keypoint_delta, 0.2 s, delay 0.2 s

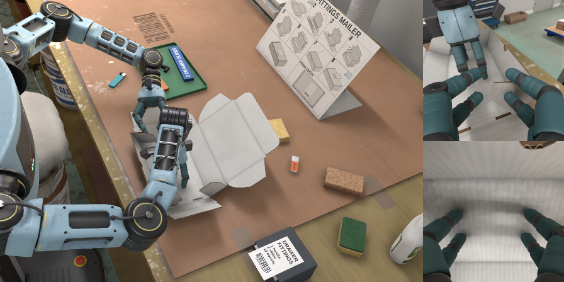R -27 1044 792, 0 100 0, -36 0 93, 78, tips 19 -47 131, 19 47 131, -19 47 131, -19 -47 131. L -95 987 910, 9 36 -93, -99 12 -5, 29, tips 19 23 131, 19 -22 131, -19 -22 131, -19 23 131. Base. Camera 1061, 6 75 66, 100 -8 0

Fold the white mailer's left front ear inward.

R500507500502500495499501503t500499501i500500500m500502500r500500500 L516511453447505515437506492t500500500i500500500m500500500r500499500
